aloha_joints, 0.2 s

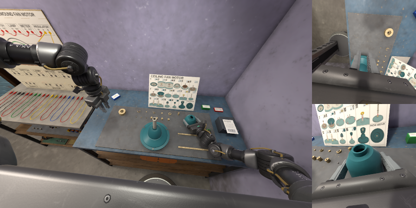R joints 35 36 -95 74 38 -11 -118, 601 -224 47, 88 36 -31, 38 -93 0, 91. L joints 115 46 -119 122 -72 9 63, 448 319 323, 0 0 -100, 98 -18 0, 19. Torso joints 886. Base. Head 6 50. Camera 127 8 778, 64 6 -77, 10 -100 0
[2.001, 0.806, -2.085, 2.128, -1.248, 0.149, 1.092, 0.17, 0.611, 0.628, -1.660, 1.292, 0.671, -0.199, -2.054, 0.82, 0.886, 0.000, 0.000, 0.000, 0.099, 0.872]

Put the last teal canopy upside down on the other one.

[2.001, 0.806, -2.085, 2.126, -1.248, 0.149, 1.091, 0.17, 0.619, 0.640, -1.660, 1.321, 0.666, -0.214, -2.061, 0.78, 0.886, 0.000, 0.000, 0.000, 0.098, 0.872]
